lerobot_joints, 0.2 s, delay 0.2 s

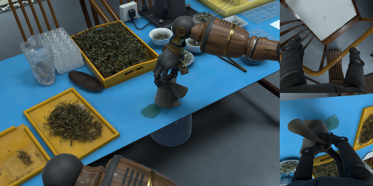R joints 28 22 71 -151 83 129, 659 -401 111, 30 12 -95, 68 68 29, 0, tips 0 -2 143, 23 -11 139, 0 15 149, -23 -11 139. L joints 48 0 54 0 -102 90, 699 236 175, 0 0 -100, 0 -100 0, 126, tips 0 76 145, 23 -74 147, 0 -74 147, -23 -74 147. Torso joints 821. Camera 441 541 908, 24 -72 -66, -96 -25 -7
{"right_j1.pos": 27.7, "right_j2.pos": 22.3, "right_j3.pos": 70.7, "right_j4.pos": -151.2, "right_j5.pos": 83.3, "right_j6.pos": 129.0, "right_grip.pos": 0, "right_thumb_x.pos": 0.0, "right_thumb_y.pos": -2.0, "right_thumb_z.pos": 142.8, "right_index_x.pos": 23.0, "right_index_y.pos": -10.6, "right_index_z.pos": 139.2, "right_middle_x.pos": 0.0, "right_middle_y.pos": 14.8, "right_middle_z.pos": 149.4, "right_ring_x.pos": -23.0, "right_ring_y.pos": -10.6, "right_ring_z.pos": 139.3, "left_j1.pos": 48.3, "left_j2.pos": -0.1, "left_j3.pos": 53.8, "left_j4.pos": -0.1, "left_j5.pos": -102.1, "left_j6.pos": 90.0, "left_grip.pos": 100, "left_thumb_x.pos": 0.0, "left_thumb_y.pos": 75.8, "left_thumb_z.pos": 144.9, "left_index_x.pos": 23.0, "left_index_y.pos": -74.1, "left_index_z.pos": 146.5, "left_middle_x.pos": 0.0, "left_middle_y.pos": -74.1, "left_middle_z.pos": 146.5, "left_ring_x.pos": -23.0, "left_ring_y.pos": -74.1, "left_ring_z.pos": 146.5, "t1.pos": 820.6}

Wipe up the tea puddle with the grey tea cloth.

{"right_j1.pos": 33.6, "right_j2.pos": 15.4, "right_j3.pos": 60.8, "right_j4.pos": -157.1, "right_j5.pos": 78.3, "right_j6.pos": 128.1, "right_grip.pos": 0, "right_thumb_x.pos": 0.0, "right_thumb_y.pos": 23.9, "right_thumb_z.pos": 124.2, "right_index_x.pos": 23.0, "right_index_y.pos": -11.8, "right_index_z.pos": 138.3, "right_middle_x.pos": 0.0, "right_middle_y.pos": -14.1, "right_middle_z.pos": 137.0, "right_ring_x.pos": -23.0, "right_ring_y.pos": -12.5, "right_ring_z.pos": 138.1, "left_j1.pos": 48.2, "left_j2.pos": -0.1, "left_j3.pos": 53.9, "left_j4.pos": -0.1, "left_j5.pos": -102.2, "left_j6.pos": 90.0, "left_grip.pos": 100, "left_thumb_x.pos": 0.0, "left_thumb_y.pos": 75.8, "left_thumb_z.pos": 144.8, "left_index_x.pos": 23.0, "left_index_y.pos": -74.1, "left_index_z.pos": 146.5, "left_middle_x.pos": 0.0, "left_middle_y.pos": -74.1, "left_middle_z.pos": 146.5, "left_ring_x.pos": -23.0, "left_ring_y.pos": -74.1, "left_ring_z.pos": 146.5, "t1.pos": 820.6}
